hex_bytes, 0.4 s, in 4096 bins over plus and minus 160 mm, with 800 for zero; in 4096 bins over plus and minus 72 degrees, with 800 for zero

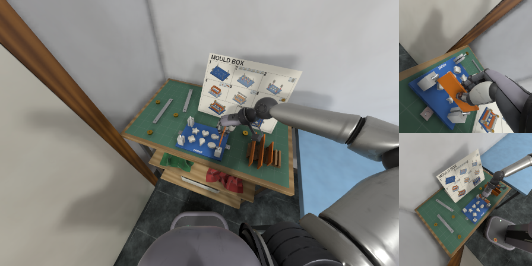R 103 466 335, -7 100 5, -95 -8 29, 1, tips 13 33 105, 20 47 105, 5 46 106, -8 36 47. Base. Head 0 54. Camera 1350, 0 81 58, 100 0 0

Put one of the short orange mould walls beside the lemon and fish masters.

7FB7F481B80C7FD7FFFFF800800800800800800800800800800800800800800800800800
